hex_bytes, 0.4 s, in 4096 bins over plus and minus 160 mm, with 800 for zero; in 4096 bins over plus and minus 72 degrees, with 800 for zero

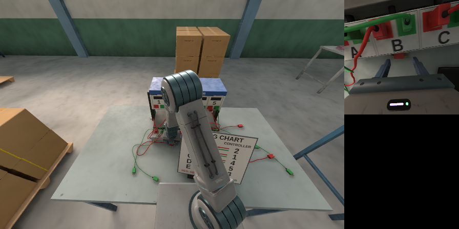R -1 722 439, 2 99 11, 99 0 -11, 62. Base. Camera 766, 0 70 71, 100 0 0

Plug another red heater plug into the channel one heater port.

7DF7FF9208018017F96EB800800800
